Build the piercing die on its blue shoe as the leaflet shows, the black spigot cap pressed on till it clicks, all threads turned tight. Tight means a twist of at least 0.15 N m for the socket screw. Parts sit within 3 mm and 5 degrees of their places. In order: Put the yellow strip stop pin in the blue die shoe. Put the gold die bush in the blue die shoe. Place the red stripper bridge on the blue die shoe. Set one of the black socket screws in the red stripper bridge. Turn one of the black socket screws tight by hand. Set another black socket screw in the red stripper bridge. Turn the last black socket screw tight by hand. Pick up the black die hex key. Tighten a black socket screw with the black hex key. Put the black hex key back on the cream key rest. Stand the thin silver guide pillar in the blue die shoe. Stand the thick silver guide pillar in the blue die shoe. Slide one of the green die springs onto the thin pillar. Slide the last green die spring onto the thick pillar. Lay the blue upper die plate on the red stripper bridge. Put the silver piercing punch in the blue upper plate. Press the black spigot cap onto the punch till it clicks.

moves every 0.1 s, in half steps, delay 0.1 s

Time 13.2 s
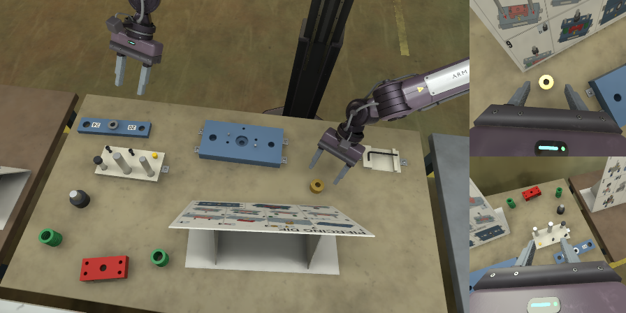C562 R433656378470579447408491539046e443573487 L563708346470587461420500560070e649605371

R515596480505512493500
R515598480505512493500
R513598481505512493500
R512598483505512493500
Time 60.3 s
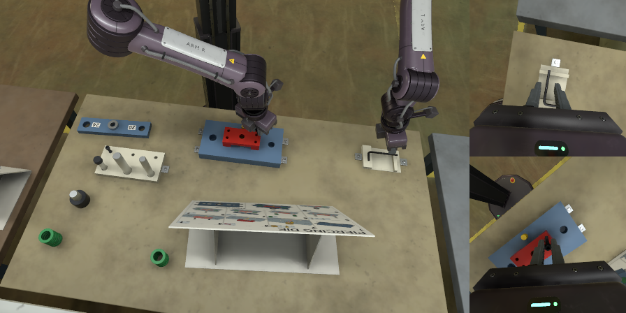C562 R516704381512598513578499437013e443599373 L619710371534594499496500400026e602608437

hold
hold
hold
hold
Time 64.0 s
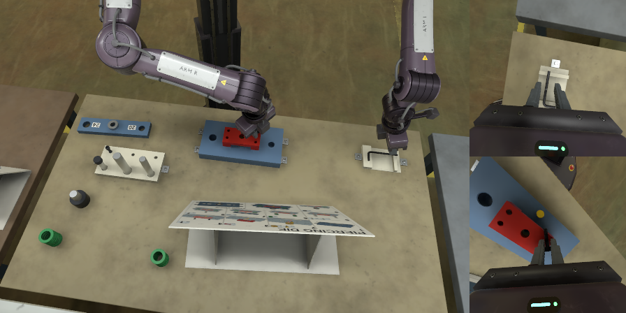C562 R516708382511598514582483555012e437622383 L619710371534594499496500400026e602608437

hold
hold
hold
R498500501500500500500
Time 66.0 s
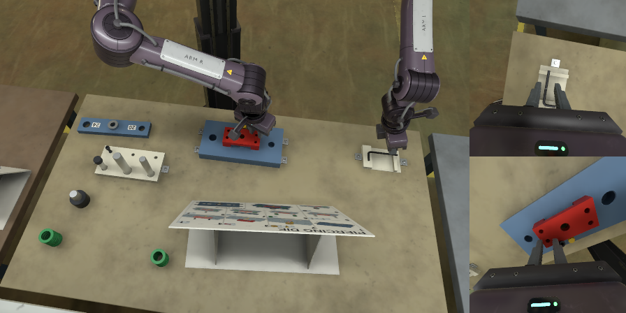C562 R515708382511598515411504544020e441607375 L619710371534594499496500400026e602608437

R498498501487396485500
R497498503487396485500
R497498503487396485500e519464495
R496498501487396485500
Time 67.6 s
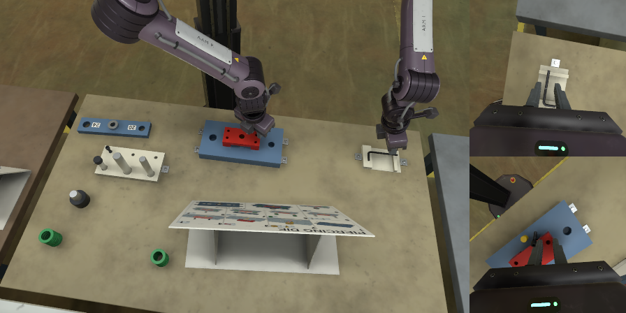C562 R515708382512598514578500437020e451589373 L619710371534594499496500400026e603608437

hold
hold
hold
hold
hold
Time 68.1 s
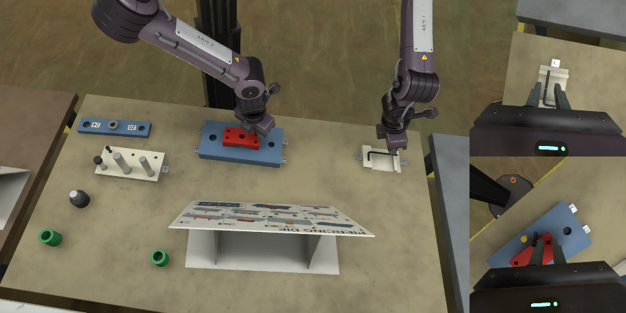C562 R515708382512598514578500437010e451589373 L619710371534594499496500400026e603608437

hold
hold
R497480503503500497500
R493464504509502492530
R479468506517504486500
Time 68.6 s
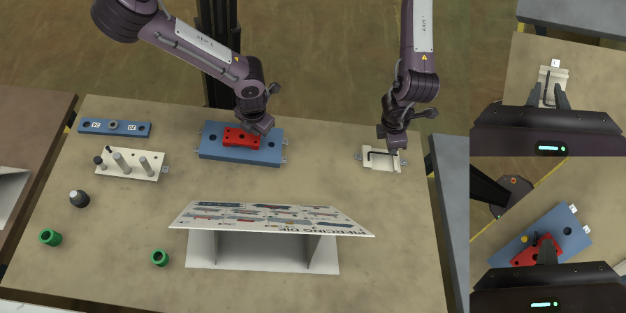C562 R515706382513598515578500437000e450588372 L619710371534594499496500400026e602608437

R463482512525504480500
R465496513527504476500
R473506512525504477500
R486506509515502487500
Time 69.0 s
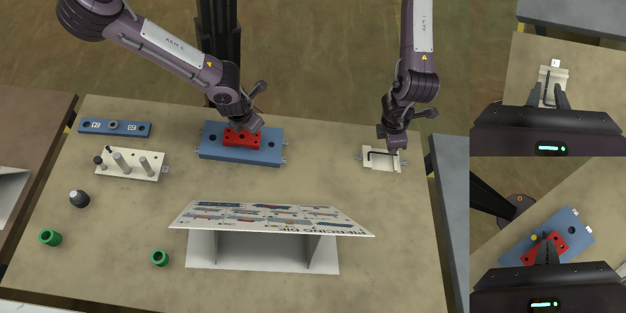C562 R510702384527592530576500435009e434588372 L619710371534594499496500400026e602608437

hold
hold
hold
hold
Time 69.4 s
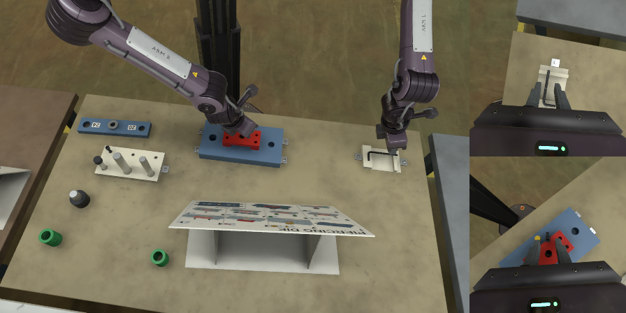C562 R508703385532588536575500434030e430590372 L619710371534594499496500400026e602608437

hold
R498506504
R501514507500498500500
R504516507
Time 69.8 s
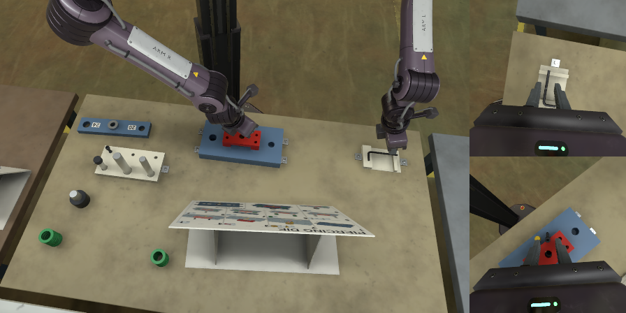C562 R508703385532588536575500434030e430591372 L619710371534594499496500400026e603608437

R504514507502498499500
R504514507502498499500
R504512507500498500500
R501506504
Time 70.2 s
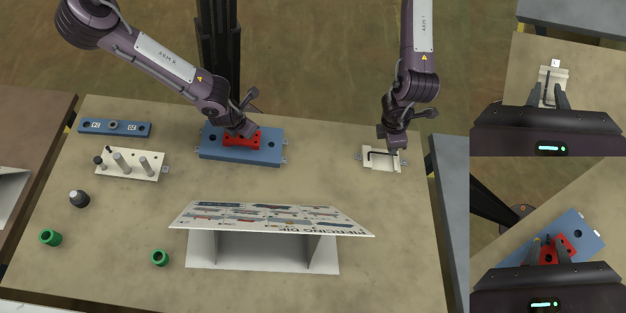C562 R509707387531587538576500435030e433593373 L619710371534594499496500400026e602608437

hold
hold
R498498501499500498470
hold
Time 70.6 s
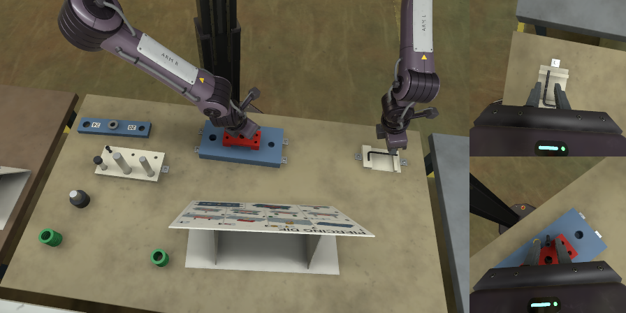C562 R510708387531587537577500436030e434594373 L619710371534594499496500400026e602608437

hold
hold
hold
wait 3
R497500503
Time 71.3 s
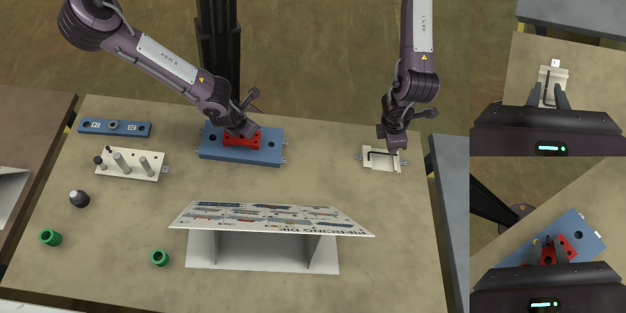C562 R510708387531587537577500436017e433594373 L619710371534594499496500400026e602608437

hold
hold
hold
R498488501
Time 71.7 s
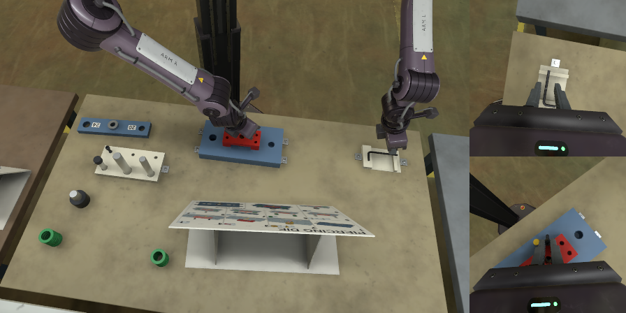C562 R510708387532587537577500436010e433594373 L619710371534594499496500400026e602608437

R498478501498498501500
R503470503491492505500
R504468507483486511500
R505468503479484515500
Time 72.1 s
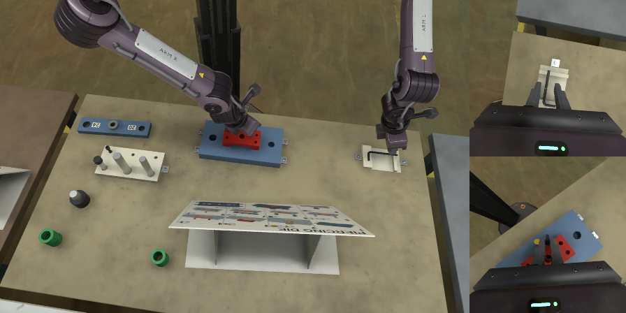C562 R510704387529589536578499438010e434591372 L619710371534594499496500400026e602608437

R506470501476484515500
R508474494476486515500
R510480487477484513500
R510484481477484513500
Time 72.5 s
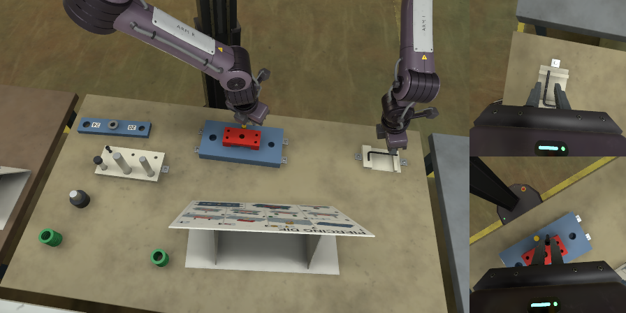C562 R512698387515596522585498448010e443582372 L619710371534594499496500400026e602608437

R509490480477484513500
R509494482477484513500
R507498489479486512500
R502500496485492507500
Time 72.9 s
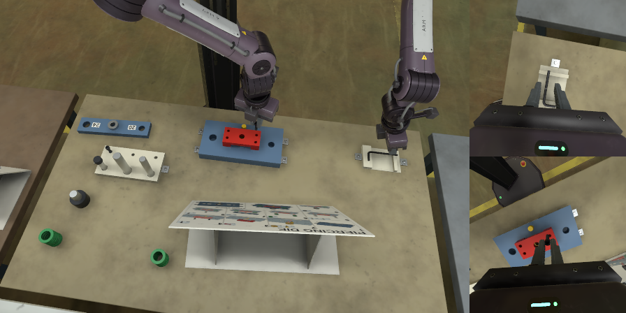C562 R515696382503600506591500459010e455577374 L619710371534594499496500400026e602608437

hold
R497498503
hold
R498500501
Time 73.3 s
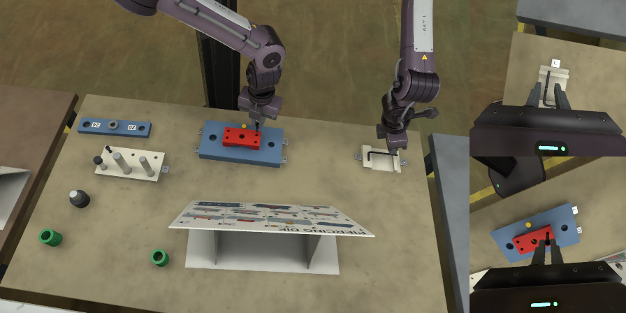C562 R515696382500600500593500463010e459576375 L619710371534594499496500400026e602608437

R497508500504500499500
R497514500506500498500
R496516501506500498500
R494514499503500497500
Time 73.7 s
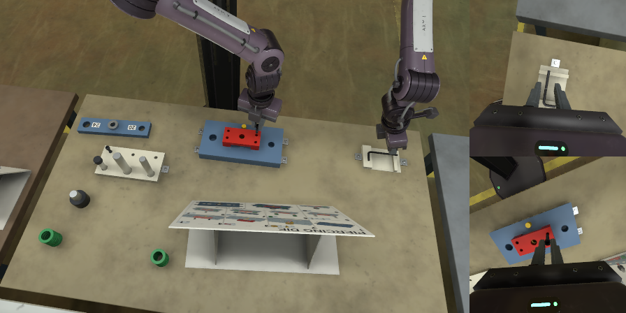C562 R515697381501600502593500463010e459578374 L619710371534594499496500400026e602608437

R496508498503500497500
hold
hold
hold
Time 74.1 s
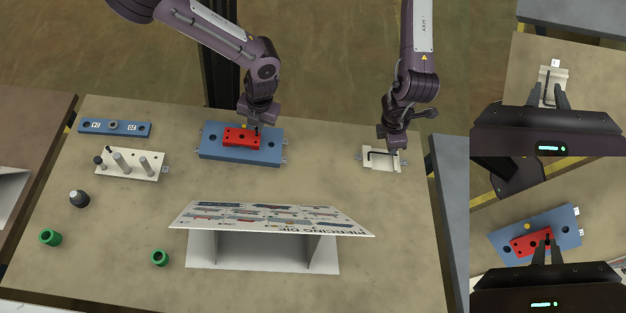C562 R515700381502600505593500463010e458580374 L619710371534594499496500400026e602608437

hold
hold
R498498504
hold
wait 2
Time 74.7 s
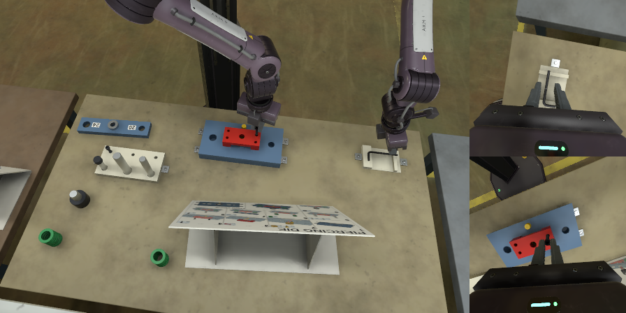C562 R515700381502600505593500463010e458580374 L619710371534594499496500400026e602608437

R497500500
R497502500
R497504500
R498506501
R498508501
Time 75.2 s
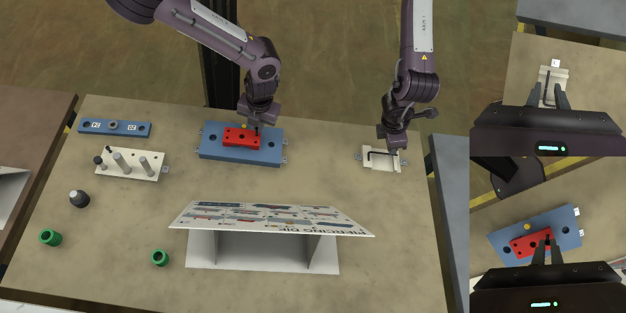C562 R515700381502600505593500463010e458580374 L619710371534594499496500400026e602608437

R498510501
R497514500
R496520501
R497524503
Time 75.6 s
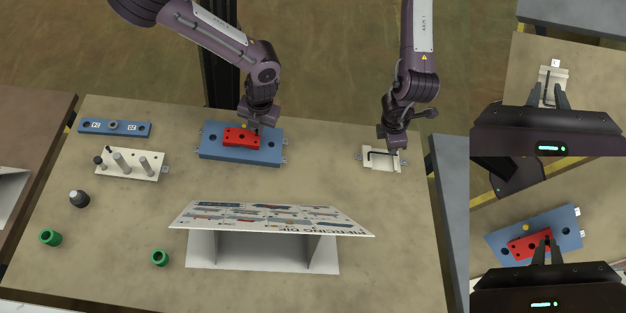C562 R515703381502600505593500463010e459582374 L619710371534594499496500400026e602608437

R498524501
R498514501
hold
hold
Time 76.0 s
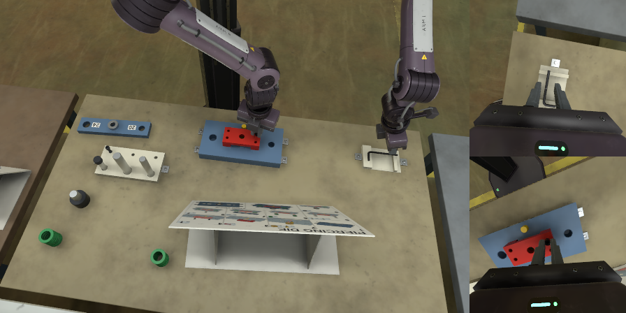C562 R515707381502600505593501463010e460585375 L619710371534594499496500400026e602608437

hold
R497502500499500498510
hold
R497500500
R498500501498498501500
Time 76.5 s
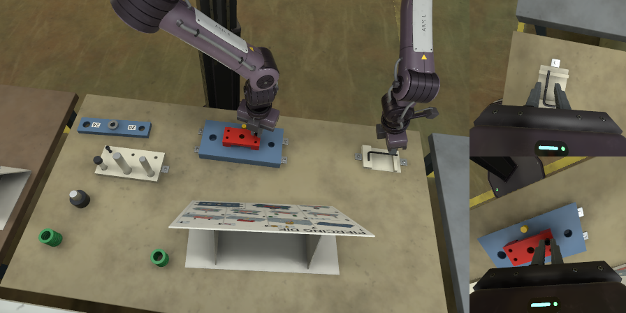C562 R515707381502600505593500463010e460585375 L619710371534594499496500400026e602608437

R499500506494484502500
R499500508490472503480
R498500507493480501500
R497500503497492500500
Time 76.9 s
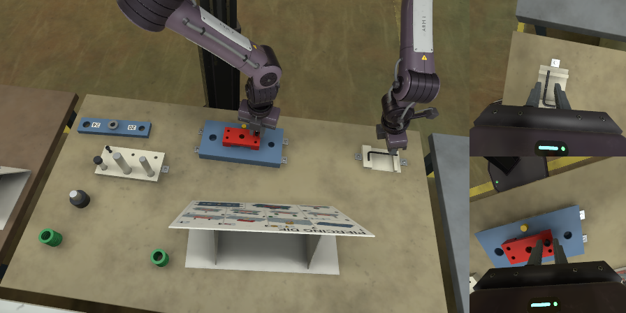C562 R516708382500600501596500473020e463584375 L619710371534594499496500400026e603608437

hold
hold
R498498501
hold
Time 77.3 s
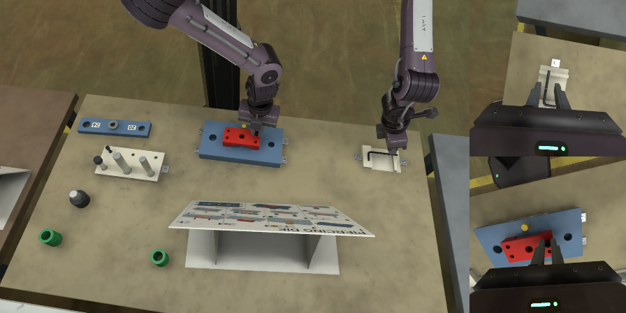C562 R515708382500600500597500477011e464584376 L619710371534594499496500400026e602608437

hold
R498498501500546500500
R498498501500590500500e464550491
R498498501500604500500
R498498501500606500500
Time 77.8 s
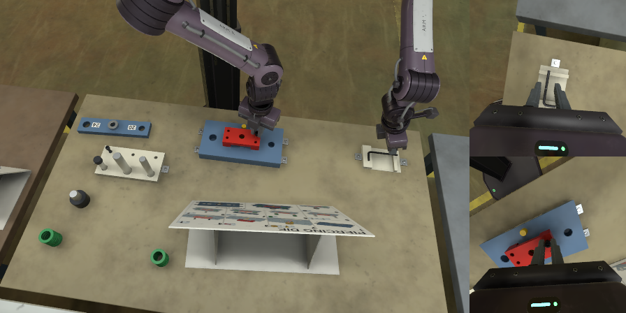C562 R515708382500600500584500446011e460589375 L619710371534594499496500400026e603608437

R498498501499606498500
R497498503499608498500
R497498503500606500500
R497498503500606500500
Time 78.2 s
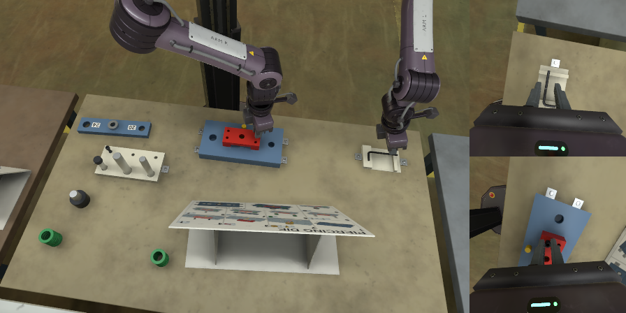C562 R516708382500600500518500402011e454597374 L619710371534594499496500400026e603608438

R497498503499606498500
R497498503499606498500e489524506
R497498503500606500500
R498498504500604500500
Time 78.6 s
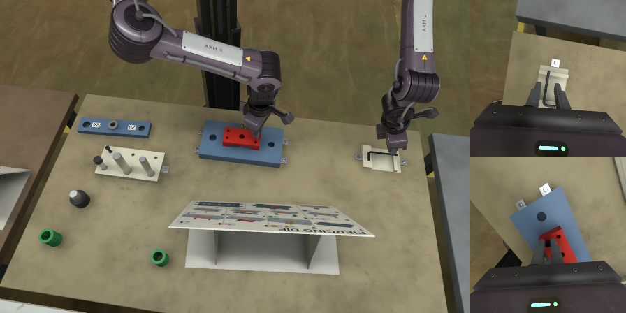C562 R516708382500600500441500419011e450604375 L619710371534594499496500400026e603608438

R498498504500604500500
R498498504502606499500
R498498504500606500500
R498498504500606500500
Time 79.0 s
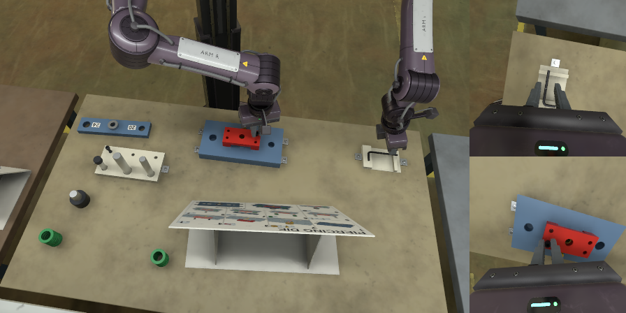C562 R515708382500600500401500487011e447611377 L619710371534594499496500400026e602608437

R498498504499606498500e497514505
R498498504500606500500e503500500
R498498504502606499500e503500500
R498498504500606497500e503500500
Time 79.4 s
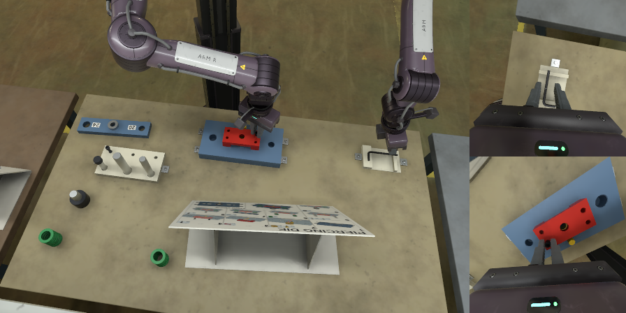C562 R515708382499600500423500563011e446614379 L619710371534594499496500400026e602608437

R500498503500606500500e503500500
R500498503500606500500e504498499
R500498503499606498500e501504502
R500498503499606498500e503500500
